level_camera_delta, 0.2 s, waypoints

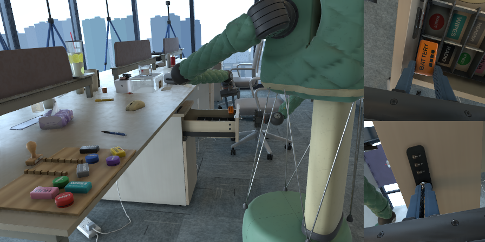R 370 535 1730, -98 0 21, 0 100 0, 4. L 310 481 1856, 13 99 -5, -97 14 20, 33. Base. Camera 1140, -2 29 96, 100 5 0

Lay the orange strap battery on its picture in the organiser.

R501501501500500500496 L500528506501500499467 B500500500
